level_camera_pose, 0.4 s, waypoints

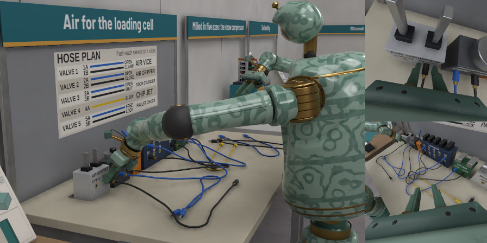R 252 264 1914, -65 64 -40, -52 1 85, 28. L -243 476 1411, -54 81 22, 38 0 92, 28. Base. Camera 532, 0 20 98, 100 0 0
R563566729435564460448501585028 L439619603446581522538500592028 B500500500

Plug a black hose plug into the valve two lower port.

R563566729435564460448501585029 L439618603446581523539500592028
